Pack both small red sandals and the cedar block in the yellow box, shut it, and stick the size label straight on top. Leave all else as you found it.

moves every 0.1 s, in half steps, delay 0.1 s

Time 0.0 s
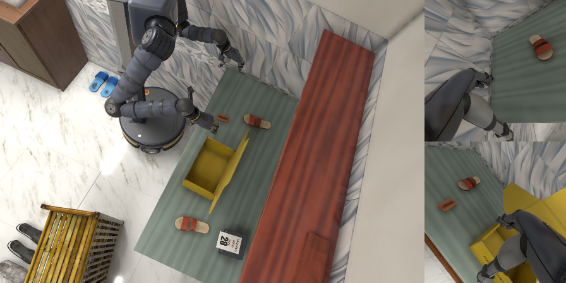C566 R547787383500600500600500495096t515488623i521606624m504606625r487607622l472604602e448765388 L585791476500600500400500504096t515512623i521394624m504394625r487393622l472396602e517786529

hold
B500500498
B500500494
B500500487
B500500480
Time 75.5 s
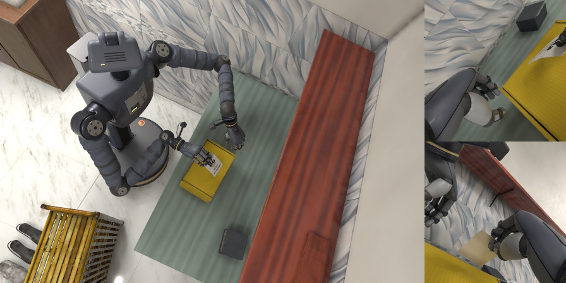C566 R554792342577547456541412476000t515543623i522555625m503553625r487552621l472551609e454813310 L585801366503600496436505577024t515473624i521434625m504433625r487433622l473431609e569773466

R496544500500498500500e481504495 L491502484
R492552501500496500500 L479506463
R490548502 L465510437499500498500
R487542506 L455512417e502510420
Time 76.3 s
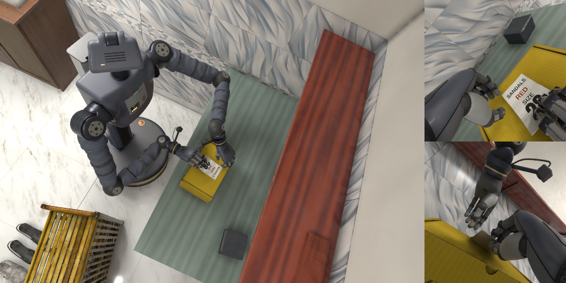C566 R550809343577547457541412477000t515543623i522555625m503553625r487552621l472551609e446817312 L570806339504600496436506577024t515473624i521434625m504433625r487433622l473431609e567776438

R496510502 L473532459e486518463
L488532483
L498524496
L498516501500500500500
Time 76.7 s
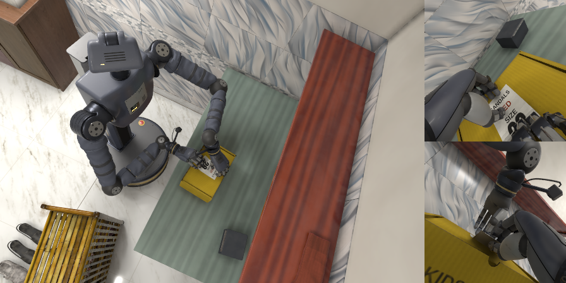C566 R550811343577547457541412477000t515543623i522554625m503554625r487553621l472551609e445817312 L567812333504600494436507577024t515472624i521434625m504433625r487433622l473431609e565779433

L498516501
R500498500
hold
Lt500505502
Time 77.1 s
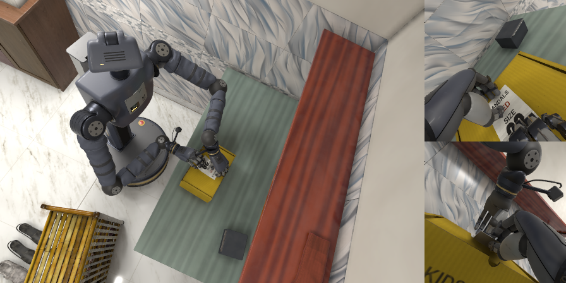C566 R550810343577547457541412477000t515543623i522554625m503554625r487553621l472551609e445817312 L566812333504600494436507577021t515469623i521434625m504433625r487433622l473431609e565779433

Rt500507497i499495498m501496498
R502496499t500502499i500498499m500499499 Lt500506502
R502494499t500499500i500501500m500501500r500501500l500501500 Lt500507502
R502492499t500498500i500502500m500502500r500503500l500503500 Lt500508502
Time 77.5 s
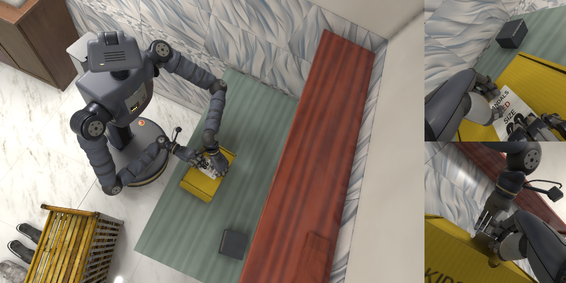C566 R550810343577547457541412477000t515542624i522555625m504554625r487553621l472551609e445817312 L566812333504600494436507577021t515469624i521434625m504433625r487433622l473431609e565779433

R502494499t500497500i500504500m500504500r500504500l500504500 Lt500509502
R500494500t500496500i500505500m500505500r500505500l500505500 L502514504503500501500
R498494501t500490500i500508501m500508500r500509501l500509500 L502514504505500502500t500510502
R498496501t501489500i500505501 L501514502505500502500
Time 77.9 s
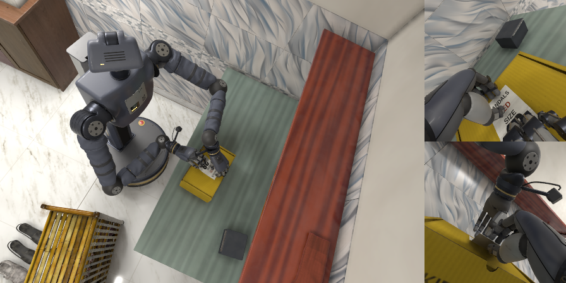C566 R550808343577547457541412477010t515535624i522560625m504560625r487559621l472557609e446817312 L566812333503600496436506577022t516470624i521434625m504433625r487433622l473431609e565779432

R498498501t501490499i500504500r500506501l500507500 L501514502503500503500t500510501
R496498502i500501500l500506500 L502514504503500503500
R496498502t500498500 L502514504503500503500t499508501
L501512502503500503500
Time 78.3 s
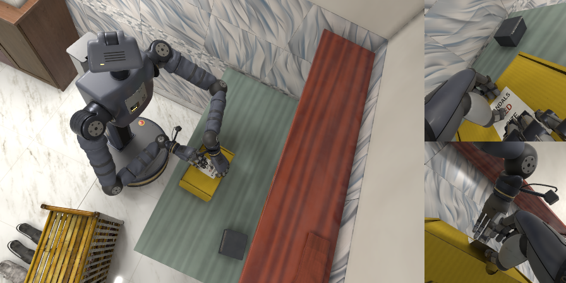C566 R549808344577547457541412477024t516525624i522564625m504564625r487565622l472566609e445817312 L567812333501600498436503577027t516475625i521434625m504433625r487433622l473431609e565778431

R498500501t499502500 Lt498505501
R496500502 L500512504t498504500
R495498502t499503500
R493496503t499504500 Lt498502500
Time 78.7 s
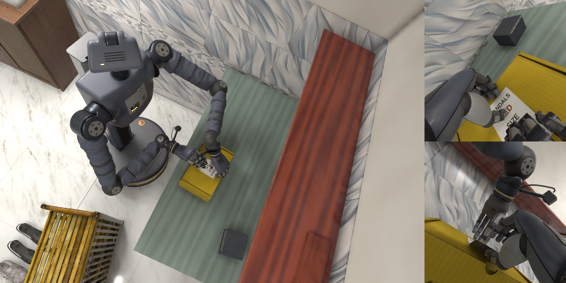C566 R548808344577547457541412477023t515526624i522564625m504564625r487565622l472567609e445817312 L566812333500600498436501577029t516477625i521434625m504433625r487433622l473431609e565778431

R491498504t499504500 Lt498500500
Rt499505500 Lt498498500
R496498502 Lt498497500
Rt499505499 Lt498496500
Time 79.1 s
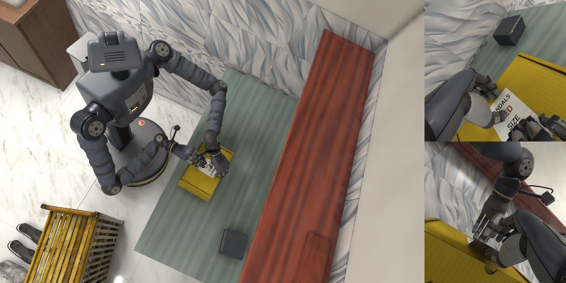C566 R547808345577547457541412477021t515528625i522564625m504564625r487565622l472567609e444817312 L566812333500600499436501577030t516478625i521434625m504434625r487433622l473431609e565778431

Lt498495499
Lt497494499
R498498501t499502499 Lt497493499
Rt500499500 Lt499496499
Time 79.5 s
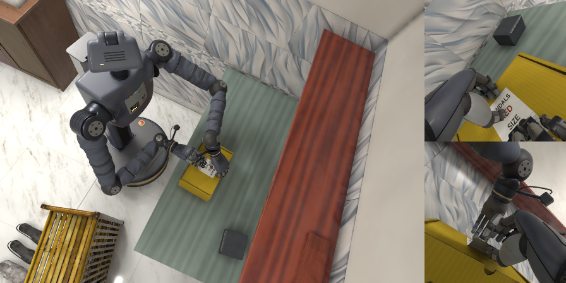C566 R547807345577547457541412477018t515531624i522564625m504564625r487565622l472567609e444817312 L566812333500600498436502577027t514475624i521434625m504433625r487433622l473431609e565778431

R500500500 Lt501492498i500503499m500502499
R500500500t500498500 Lt501498500i500501500m500501500
R498500501 Li500500501
L502510504502500499500i500499501m500499501
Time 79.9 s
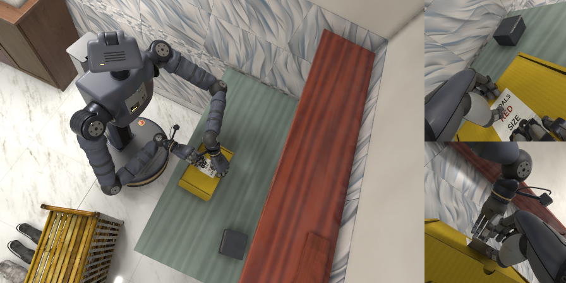C566 R546807345577547457541412477020t514529624i522564625m504564625r487565622l472567609e444818312 L566812333501600498436502577021t515471624i521435625m504435625r487433622l473431609e565779431

R498500501 Lt501502501
hold
R498500501 Lt501503501i500498500
hold
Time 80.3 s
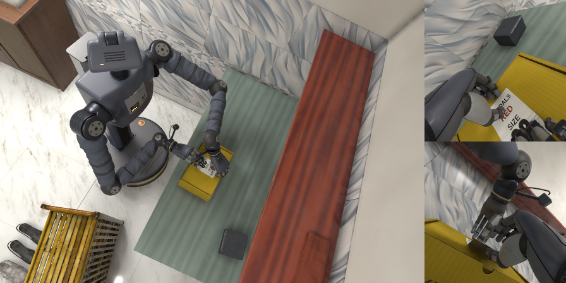C566 R546807345577547457541412477020t514529624i522564625m504564625r487565622l472567609e444818312 L566812333501600498436502577022t515471624i521435625m504434625r487433622l473431609e565778431

R499500503 Lt501504501
hold
Lt501505501m499499500
hold
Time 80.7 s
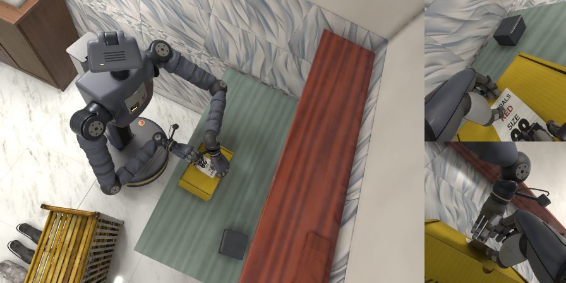C566 R545807346577547457541412477020t514529624i522564625m504564625r487565622l472567609e444818312 L566812333501600498436502577022t515471624i521434625m504434625r487433622l473431609e565778431

hold
Lt500506501i499499501
hold
R500500500
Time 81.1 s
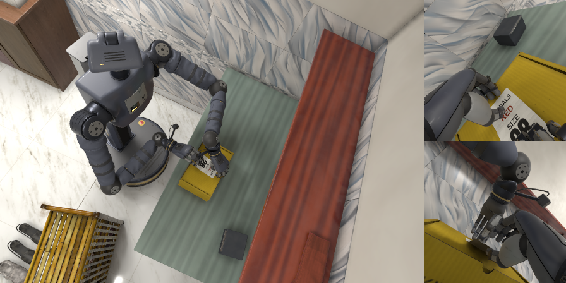C566 R546807346577547457541412477020t514529624i522564625m504564625r487565622l472567609e444818312 L566812333501600498436502577024t515472624i521434626m503433625r487433622l473431609e565778431

R498500501 Lt500505501m501500500
R496502502 Li500498500
R496502502
R496500502e502498495
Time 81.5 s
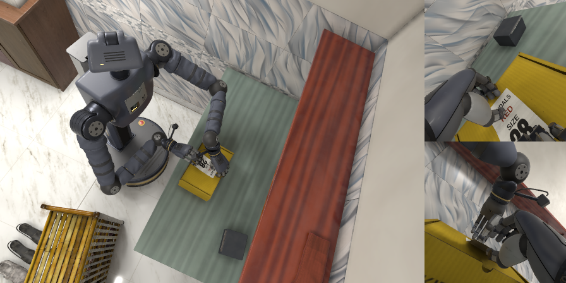C566 R545807346577547457541412477020t514529624i522564625m504564625r487565622l472567609e443818312 L566812333501600498436502577024t515473624i520434625m504433625r487433622l473431609e565778431

R494498501 L502510504
R483492492 L502500504497496497500i501498500
R470488481 L497490508492494492500
R453480462 L477484517i501500500
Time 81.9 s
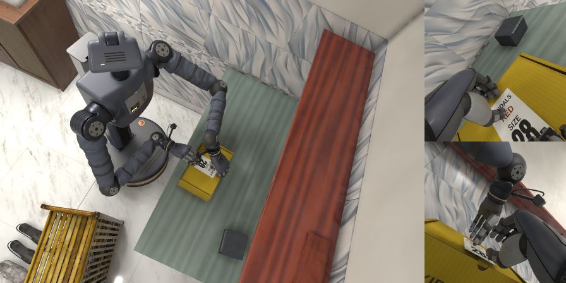C566 R541805344577547457541412477020t514529624i522564625m504564625r487565622l472567609e440817310 L566811333503600496434505575029t515476625i521432625m504433625r487433622l473431609e565779432

R441476445e437464447 L457482526t500498499i500501500
R437476432e427450438 L442490532t500496499
R443478425e421442441 L438502534
R445480426e419436446 L456512524i500501500
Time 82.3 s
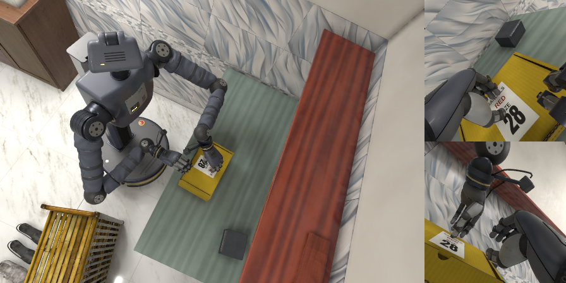C566 R528800330577547457541412477020t514529624i522564625m504564625r487565622l472567609e425807298 L555809340505600495434507575026t515474624i521433625m504433625r487433622l473431609e565780435

R449480429e421430454 L479520512
R460484443e437440467 L493522505
R472490462 L500520500500500500500
R487494481 L501514502497500497500
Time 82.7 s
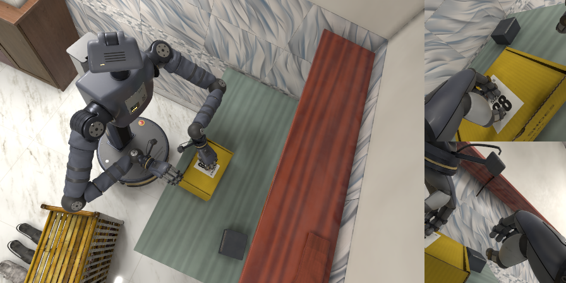C566 R519797318577547458541412477020t514529624i522564625m504564625r487565622l472567609e411794290 L552812341505600494434507575025t515473624i521434625m504433625r487433622l473431609e565783436

L501516502496500495500
hold
hold
L504516498
hold
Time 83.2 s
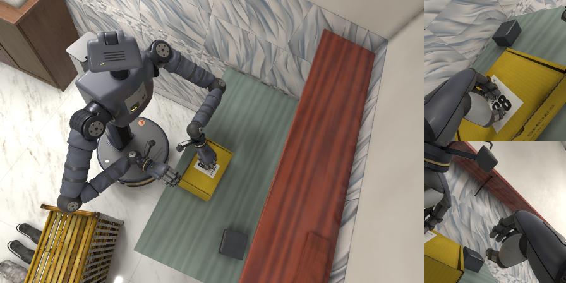C566 R518796318577547457541412477020t514529624i522564625m504564625r487565622l472567609e410794290 L552812341506599492434510575024t515472624i521434625m504433625r487433622l473431609e565783437

hold
hold
R503502497 Lt501501501
R505504496
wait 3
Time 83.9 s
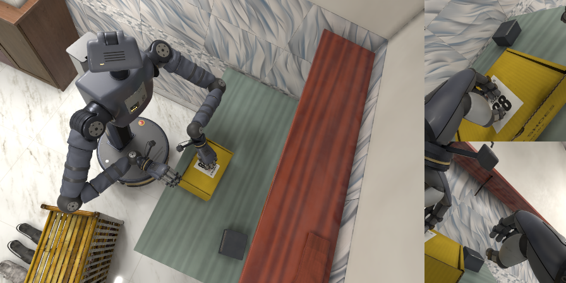C566 R519797318577547457541412477020t514529624i522564625m504564625r487565622l472567609e411794290 L552812341506600492434510575024t515473624i521434625m504433625r487433622l473431609e565783437

Rt501491500i499509500m500509500r500509500l500509500 L504504498t501511501i500491500m500492500r500491500l500491500
Rt501485500i499515500m500515500r500515500l500513500 L503488503t501522500i500483500m500483500r500484500l500485500e505488502
Rr500512500l500512500 L505466517t501534499i500476500m500481501r500477500l499477498e511480515
Ri500508500r500507500l500508500 L507446541t500524499i500480500m500480500r500480500l500482497e516472530
R499498503 L511442569t499510499e519472557
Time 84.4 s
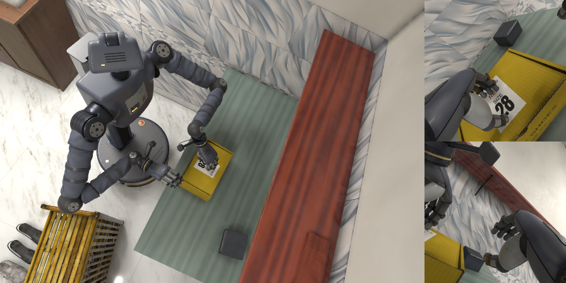C566 R519797317577547457541412477047t515516624i521578625m504578625r487578622l472580609e411794290 L553807344507600493434510575069t516498625i521413626m504416626r487414622l472411609e567779440

L515448589t499499500l500496499e518472580
L519452597e513472593
L518454595
L514464577
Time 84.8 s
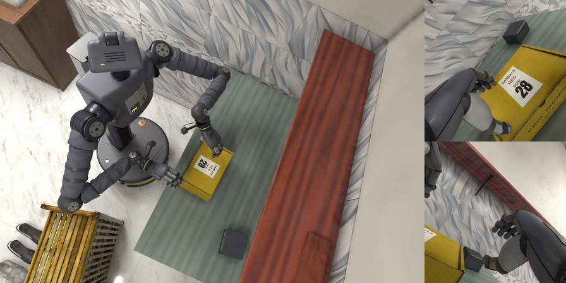C566 R519797317577547457541412477050t515514624i521579625m504579625r487579622l472582609e411793290 L556796363507599492434511575081t515501624i521406626m504406625r487406622l472404607e569773458

L508474553
L505486526
hold
hold
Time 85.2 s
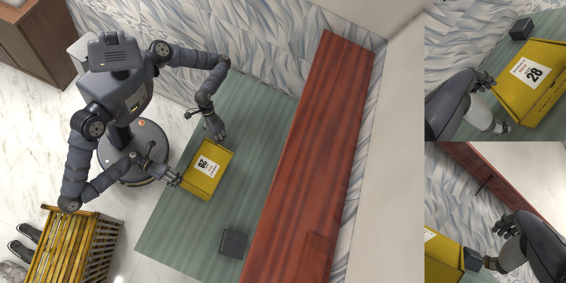C566 R519797317577547457541412477050t515514624i521579625m504579625r487579622l472582609e411794290 L558791373507599492434510575080t515501624i521406626m504406625r487406622l472404607e569771466

hold
hold
hold
R498500501
R497498503
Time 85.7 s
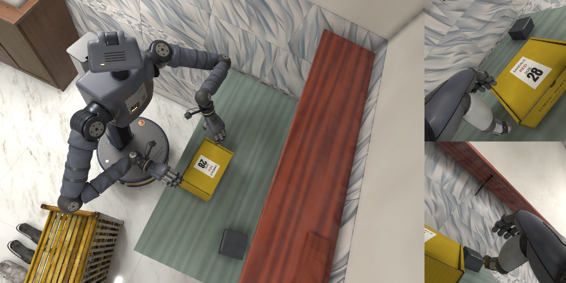C566 R519797317577547457541412477050t515514624i521579625m504579625r487579622l472582609e411794290 L558791372507599493434510575080t515501624i521406626m504406625r487406622l472404607e569771466

hold
hold
hold
hold
